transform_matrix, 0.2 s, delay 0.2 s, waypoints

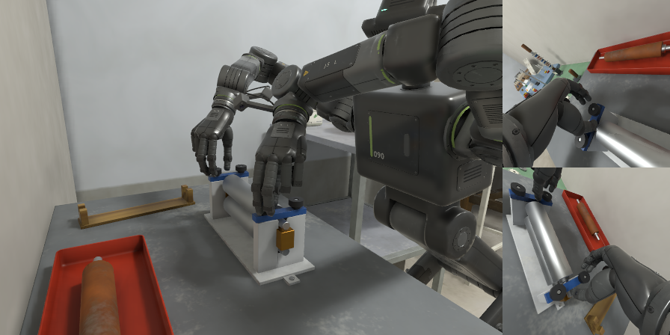R 516 -125 132, 3 1 -100, 77 64 3, 45, tips 21 11 125, 24 71 125, 7 71 125, -10 40 66, -22 39 59. L 507 128 135, 10 11 -99, -65 -75 -14, 41, tips 15 -16 125, 24 -71 126, 6 -72 125, -10 -41 66, -21 -39 60. Base. Camera 739 584 340, -39 -88 -27, -92 40 0
right matrix: -0.635 0.772 0.026 0.516 0.772 0.635 0.014 -0.125 -0.006 0.028 -1.000 0.132; gripper: 0.045; thumb: 0.021 0.011 0.125; index: 0.024 0.071 0.125; middle: 0.007 0.071 0.125; ring: -0.010 0.040 0.066; little: -0.022 0.039 0.059
left matrix: 0.757 -0.646 0.097 0.507 -0.653 -0.750 0.106 0.128 0.004 -0.143 -0.990 0.135; gripper: 0.041; thumb: 0.015 -0.016 0.125; index: 0.024 -0.071 0.126; middle: 0.006 -0.072 0.125; ring: -0.010 -0.041 0.066; little: -0.021 -0.039 0.060
base: 0.000 0.000 0.000

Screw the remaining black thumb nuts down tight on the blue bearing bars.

right matrix: -0.631 0.775 0.014 0.519 0.775 0.631 0.007 -0.126 -0.003 0.015 -1.000 0.130; gripper: 0.036; thumb: 0.015 0.021 0.124; index: 0.024 0.070 0.125; middle: 0.007 0.072 0.125; little: -0.021 0.039 0.059
left matrix: 0.752 -0.659 0.012 0.512 -0.659 -0.752 0.009 0.119 0.003 -0.015 -1.000 0.131; gripper: 0.035; thumb: 0.014 -0.021 0.124; middle: 0.006 -0.071 0.125; little: -0.022 -0.039 0.059
